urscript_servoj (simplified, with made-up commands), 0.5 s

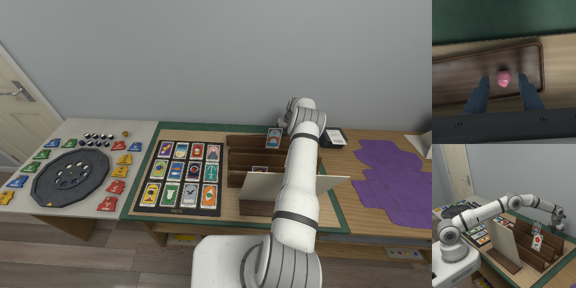R joints 20 73 48 0 60 163, 745 -253 45, 0 0 -100, -6 -100 0, 40. Torso joints 594. Base. Head 0 48. Camera 2 150 803, 67 0 -74, 0 -100 0
servoj([0.3546, 1.2729, 0.8346, 0.0033, 1.0386, 2.8500])
rq_move(162)
set_torso([0.594])
set_base([0.000, 0.000, 0.0000])
set_head([-0.0014, 0.8376])

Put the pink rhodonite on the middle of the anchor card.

servoj([0.3548, 1.2991, 0.8249, 0.0033, 1.0208, 2.8496])
set_base([0.000, 0.000, -0.0002])
set_head([0.0010, 0.8360])
